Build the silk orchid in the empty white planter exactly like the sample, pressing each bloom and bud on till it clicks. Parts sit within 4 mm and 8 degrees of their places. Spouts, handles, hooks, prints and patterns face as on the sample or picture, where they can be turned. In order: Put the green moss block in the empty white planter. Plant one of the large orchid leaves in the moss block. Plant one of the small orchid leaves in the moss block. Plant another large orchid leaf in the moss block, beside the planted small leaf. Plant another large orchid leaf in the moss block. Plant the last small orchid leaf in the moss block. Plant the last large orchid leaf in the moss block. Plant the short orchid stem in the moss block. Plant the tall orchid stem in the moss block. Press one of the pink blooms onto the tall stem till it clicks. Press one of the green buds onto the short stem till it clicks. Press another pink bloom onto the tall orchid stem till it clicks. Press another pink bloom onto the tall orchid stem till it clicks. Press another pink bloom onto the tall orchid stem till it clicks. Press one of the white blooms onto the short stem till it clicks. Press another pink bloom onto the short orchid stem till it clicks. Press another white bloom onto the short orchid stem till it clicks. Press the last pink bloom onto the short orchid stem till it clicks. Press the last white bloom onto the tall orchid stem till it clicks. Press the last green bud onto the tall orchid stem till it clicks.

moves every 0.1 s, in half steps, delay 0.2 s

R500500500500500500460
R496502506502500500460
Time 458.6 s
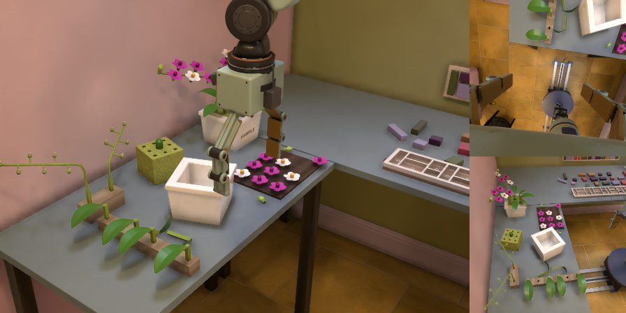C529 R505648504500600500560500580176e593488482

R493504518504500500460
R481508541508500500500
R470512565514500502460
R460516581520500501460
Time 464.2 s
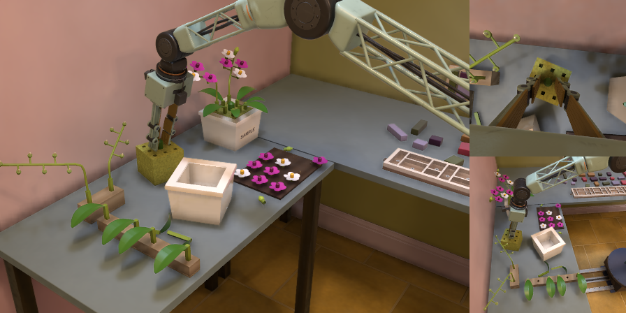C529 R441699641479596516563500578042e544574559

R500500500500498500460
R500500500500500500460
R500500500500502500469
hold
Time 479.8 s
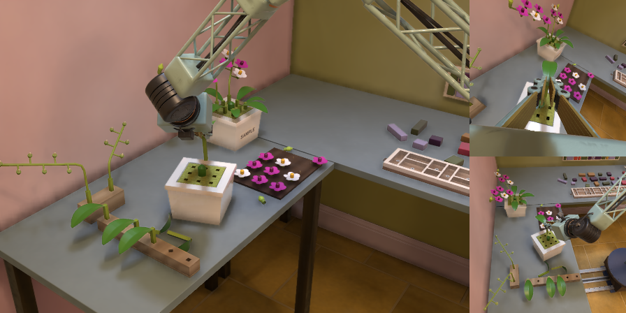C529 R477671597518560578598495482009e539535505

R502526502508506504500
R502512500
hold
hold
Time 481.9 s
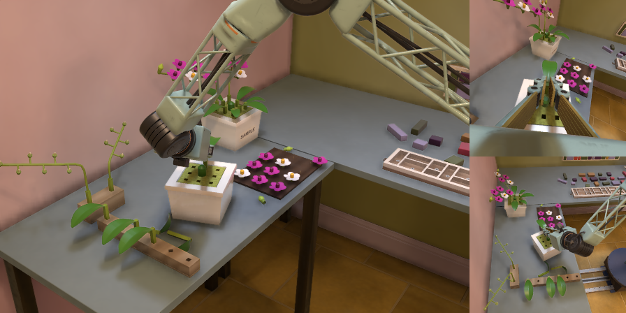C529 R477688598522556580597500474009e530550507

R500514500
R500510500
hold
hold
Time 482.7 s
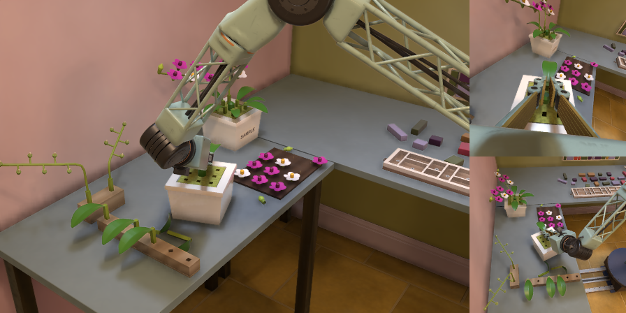C529 R477691598522555581597500474009e528552507

hold
hold
R502522502
R502524502
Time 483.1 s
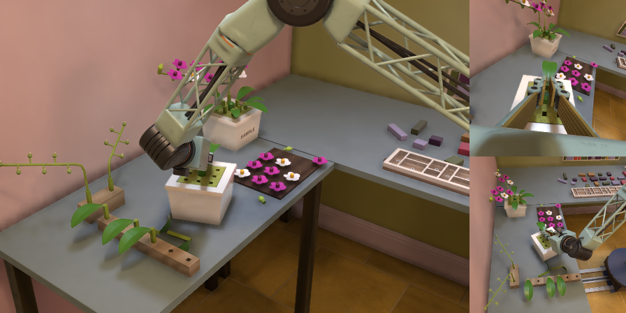C529 R477691598522555581597500474009e528553507

R502528502
hold
R500530502
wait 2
R502532502
R502534502
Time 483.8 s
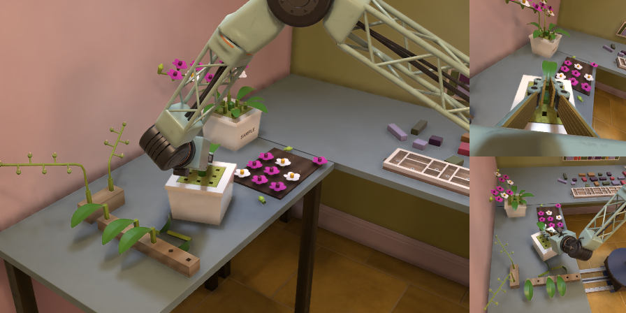C529 R477691598522555581596500474009e528553507

R502536502
R502538502
hold
hold
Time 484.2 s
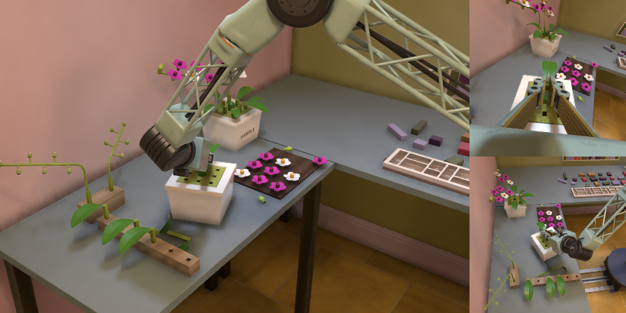C529 R477691598522554581596500474009e528553507

R502534502
R502528502
R502522502
R502514502
R502508502
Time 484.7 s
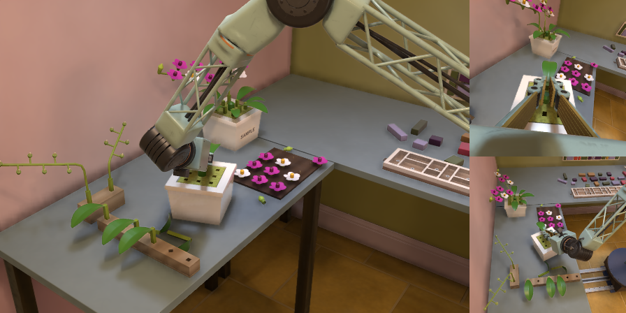C529 R477691598522554581597500474009e528553507

R502504502496500500510
R502504500496500500507
hold
hold
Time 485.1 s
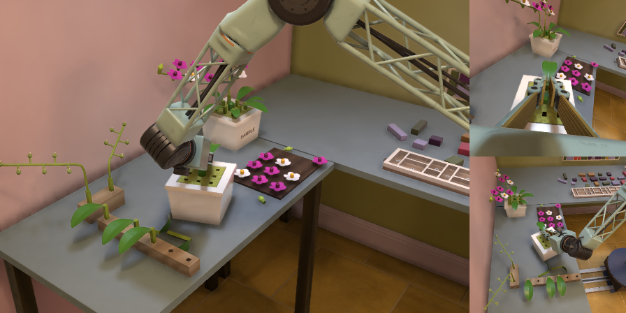C529 R477691598522555580597500474010e528552507

hold
hold
R496492490
R491482476500500500504
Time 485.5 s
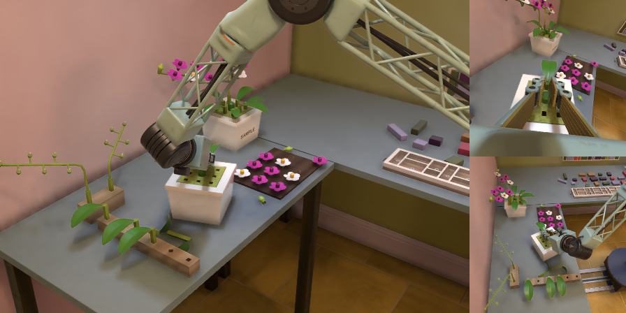C529 R477692598522556580597500474016e529552508

R489470458494496496500
R487466448488490492500
R486464446480484491500
R485468452474480487500
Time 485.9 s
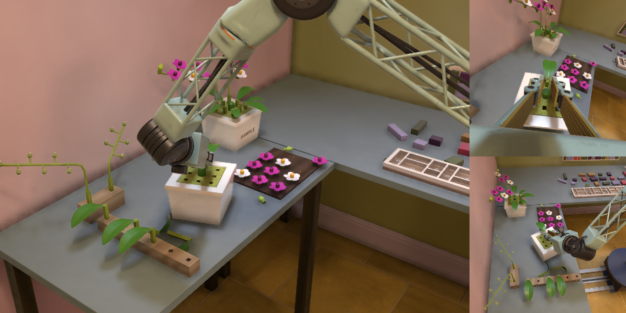C529 R475687591520559578597497477020e531546503

R491476464472476487500
R491482472470474489500
R495486478472472489500
R495490482472472491500
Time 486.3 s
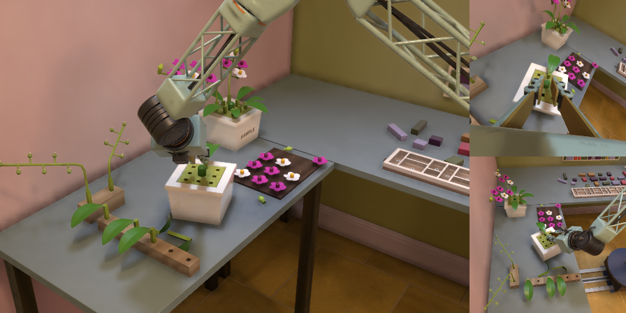C529 R473681582514570570599486495020e538535501

R496494486472470493500
R496494488472470493500
R498496490474468495500
R498500490476468497500
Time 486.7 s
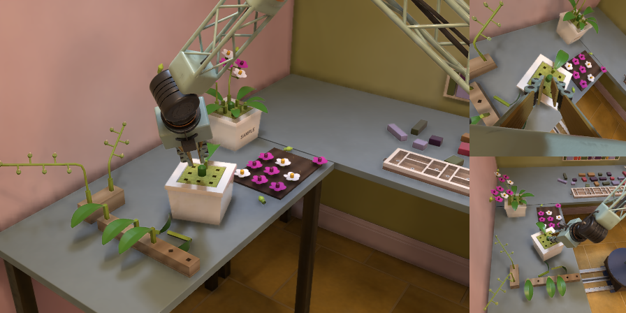C529 R472679579505581558596480519020e546527503

R500498488476466499500
R497500482476466499500
R495506468478466499500
R493516452478466499500
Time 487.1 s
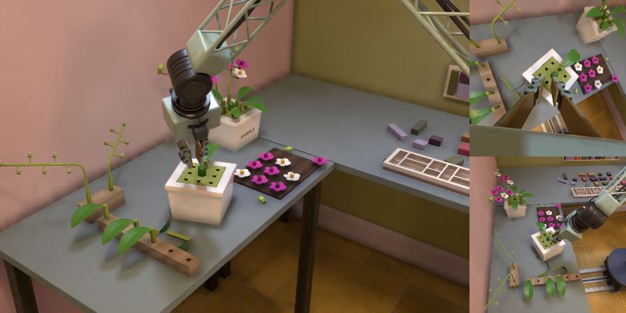C529 R471679576495589545588482544020e553521507

R490542440478466497500
R488568434478466495500
R486590438478466495500
R489598450478466497500
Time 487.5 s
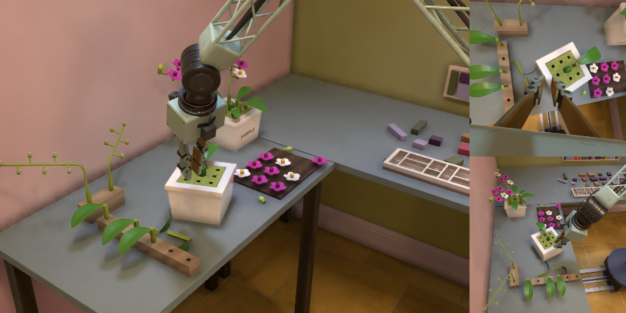C529 R469686565489594531574488566020e554521508

R493600462480466499500
R491598468480468499500
R491582474484474500500
R494566484488480500500
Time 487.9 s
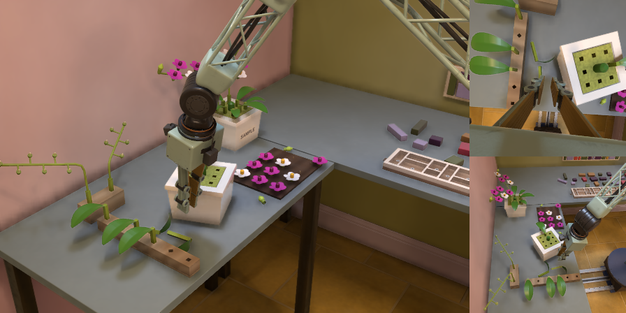C529 R467706556486598516557495582020e546531514

R498546490492488502500
R498530496494494502500
R500514498
hold
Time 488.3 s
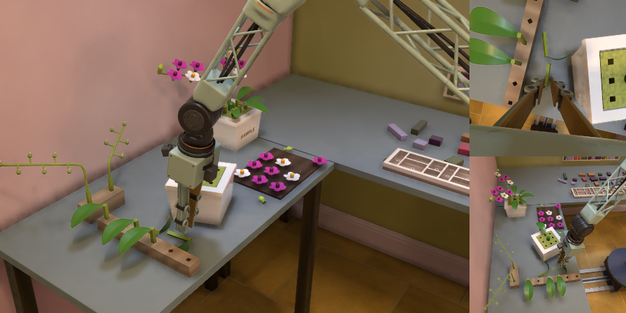C529 R466716554485598509548499588020e542538518

hold
hold
R500510500
R498520500
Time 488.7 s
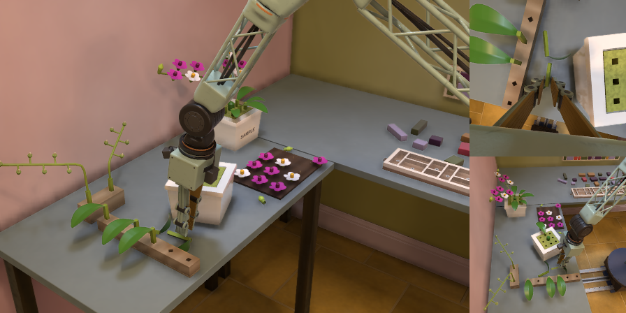C529 R466717554484598508548500588020e542538518

R496530502
R496530502
R498526502
R498516500
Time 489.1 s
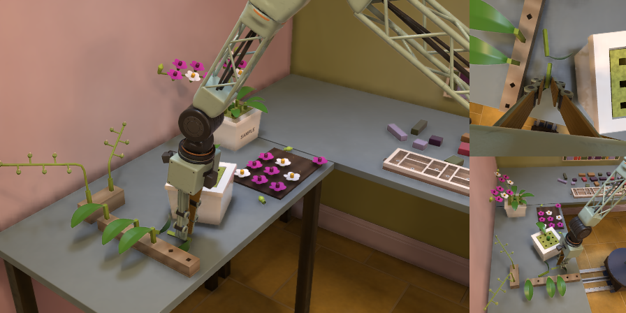C529 R465722554485598508548500588020e540542519

R498506500
hold
R500500500500500500480
hold
hold
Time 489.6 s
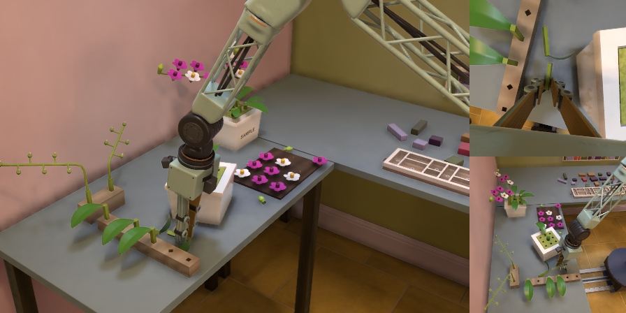C529 R465724554485598508548500588020e539543520

hold
hold
hold
hold
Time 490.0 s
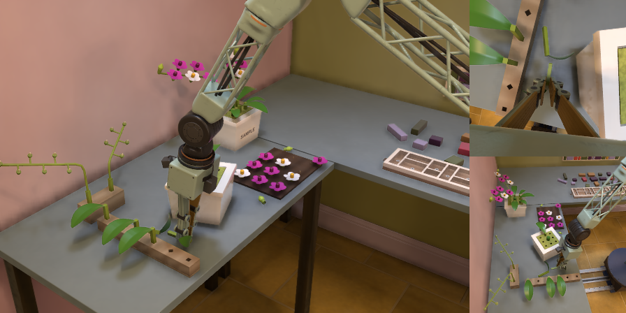C529 R465724554485598508548500588008e539543520

hold
R500486500
R500470500502498500500
R500452498508492492500
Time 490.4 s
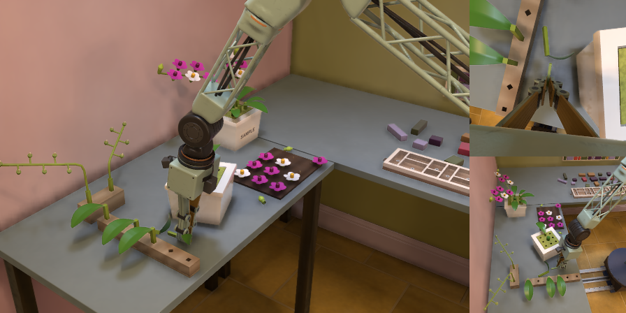C529 R465724554485598508548500588006e539543520

R502444496516484484500
R500440496521478477500
R500438496523476475500
R500440490523476473500
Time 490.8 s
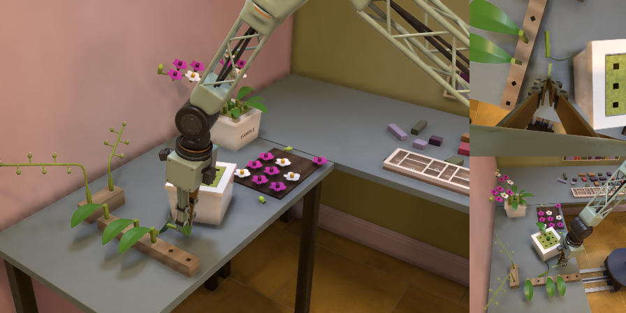C529 R465714554490599513541492591006e541537513

R500442486523476473500
R501442480523478471500
R499448474521478471500
R501452468519478469500
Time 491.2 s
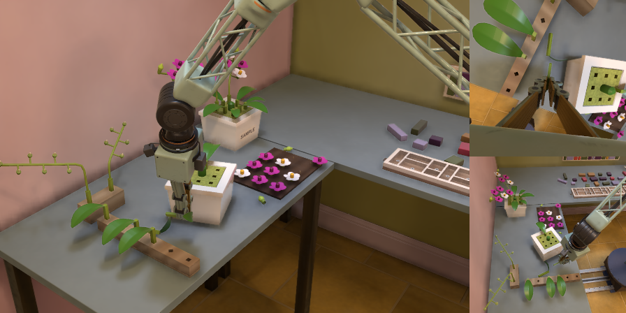C529 R465702551502596527521473594006e540534502

R501456462519478469500
R501462458519478467500
R501470456517478468500
R501482458517480466500
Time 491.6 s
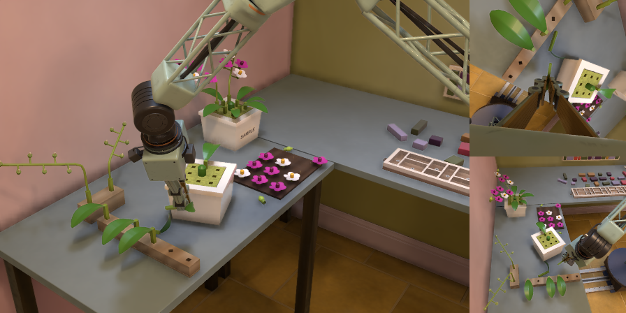C529 R466692545515591540500460592006e536535491

R501492462515480466500
R501502464515482466500
R501506470515482466500
R501512472513482466500
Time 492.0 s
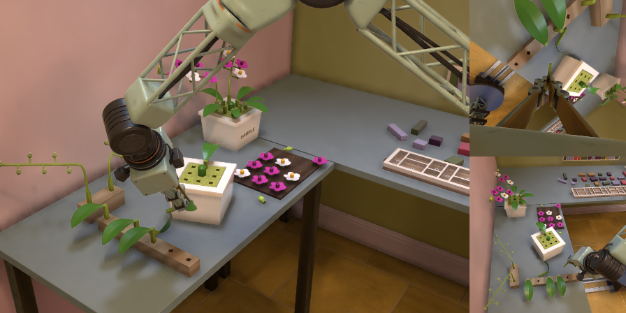C529 R466688536528581552477454585006e529542480

R501516474513482464500
R501518478511484464500
R501518478511484464500
R501520480511486462500
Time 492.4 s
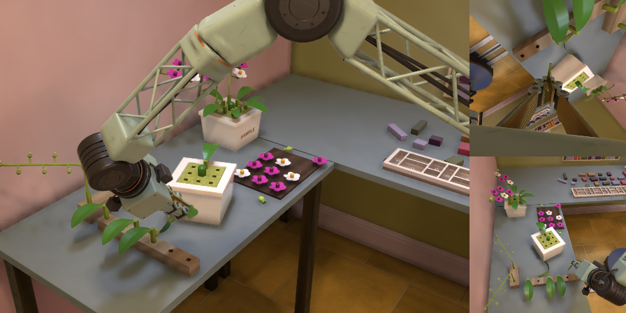C529 R466690531538569562456455578006e520555472

R501520480511486462500
R499522482511486462500
R501520482509488462500
R501522482509488462500
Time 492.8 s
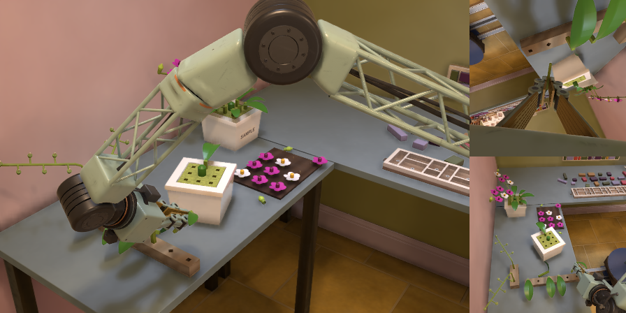C529 R466694527548554569438465570006e512570466

R502524484509490460500
R502526484509492460500
R501526482507492460500
R502530484507494462500
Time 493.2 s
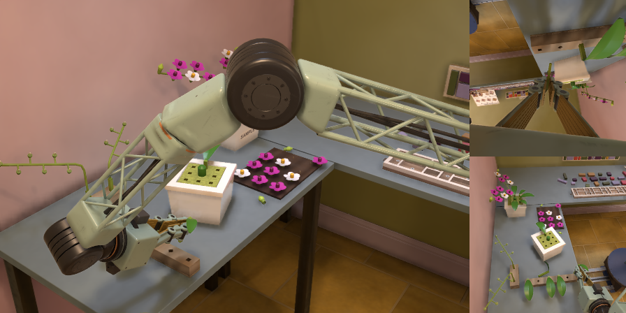C529 R466698523554537575425480564006e506588460

R502530486507494466500
R500528492505496476500
R502522496504498486500
hold
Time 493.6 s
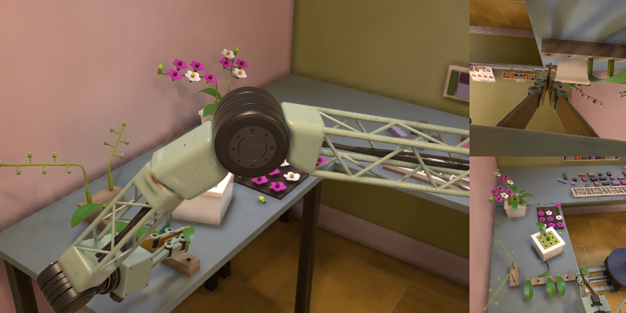C529 R466703520559521578420497560006e502606457

R502506498
R500500498
hold
hold
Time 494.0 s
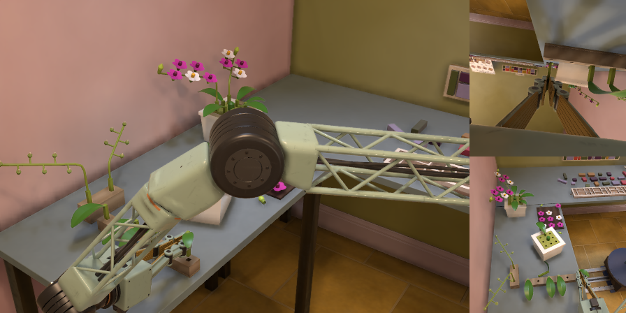C529 R467706519559517579420500560006e502609456

R498502502498508498500
R498506502496514498500
R496512502496518498500
R500514502498516498500
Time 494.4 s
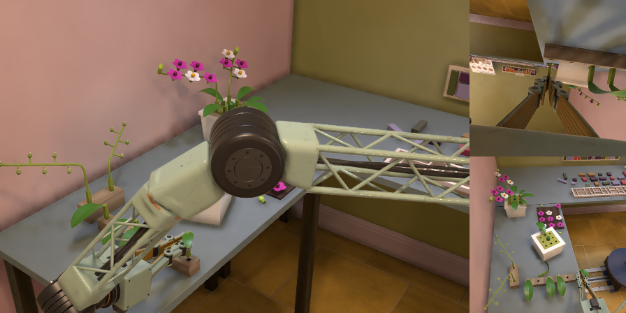C529 R466706519561518577422501562006e501612458

R498516502
R500516502502502498500
R500512500
hold
